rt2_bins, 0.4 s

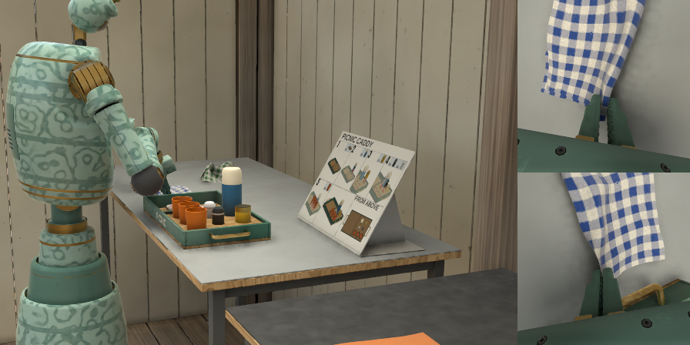R 324 -30 33, 37 11 -92, 93 -2 37, 2. L 320 209 32, 37 -12 -92, -93 -6 -36, 11. Base. Camera -256 -2318 556, 36 91 -19, 93 -37 0

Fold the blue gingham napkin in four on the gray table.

0 125 128 125 128 128 128 254 125 128 125 128 128 128 243 128 128 128
